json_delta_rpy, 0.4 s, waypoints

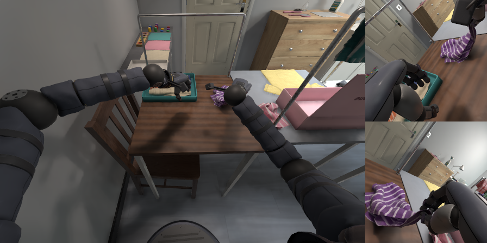R 669 -297 923, 39 -25 -88, 75 -47 47, 0, tips 15 44 122, 20 57 124, 4 55 124, -12 53 122, -27 55 110. L 661 -48 947, 22 -17 -96, -75 60 -27, 45, tips 15 -17 124, 22 -76 125, 4 -77 125, -13 -77 122, -28 -80 109. Base. Head -4 48. Camera 128 -6 1347, 67 -5 -74, -7 -100 0

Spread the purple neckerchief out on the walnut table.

{"right": {"position": {"x": 0.7, "y": 0.0, "z": -0.5}, "thumb": {"thumb_x": 1.2, "thumb_y": 4.8, "thumb_z": -1.9}, "index": {"index_x": -0.3, "index_y": -4.8, "index_z": -1.7}, "middle": {"middle_x": 0.0, "middle_y": -0.7, "middle_z": -0.3}, "ring": {"ring_x": 0.0, "ring_y": -0.1, "ring_z": 0.0}, "little": {"little_x": -0.1, "little_y": -0.1, "little_z": 0.0}}, "left": {"position": {"x": 0.8, "y": 0.1, "z": -0.5}, "thumb": {"thumb_x": -0.7, "thumb_y": -0.5, "thumb_z": 0.0}, "index": {"index_x": -0.1, "index_y": 0.7, "index_z": 0.0}, "middle": {"middle_x": 0.0, "middle_y": 0.5, "middle_z": -0.1}, "ring": {"ring_x": 0.0, "ring_y": 0.2, "ring_z": 0.0}, "little": {"little_x": -0.2, "little_y": 0.7, "little_z": 0.0}}, "base": {"forward": -68.5, "left": 1.1, "turn_left": -1.7}}
